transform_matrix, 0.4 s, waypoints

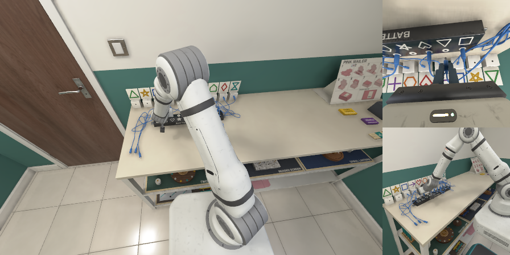R 653 252 82, 77 3 -64, -3 100 0, 10. Base. Camera 1 143 687, 64 -6 -76, -9 -100 0
matrix: -0.636 -0.033 0.771 0.653 -0.020 0.999 0.026 0.252 -0.771 0.001 -0.636 0.082; gripper: 0.010
base: 0.000 0.000 0.000

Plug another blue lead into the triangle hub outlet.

matrix: -0.638 -0.034 0.769 0.652 -0.019 0.999 0.029 0.252 -0.769 0.004 -0.639 0.080; gripper: 0.000
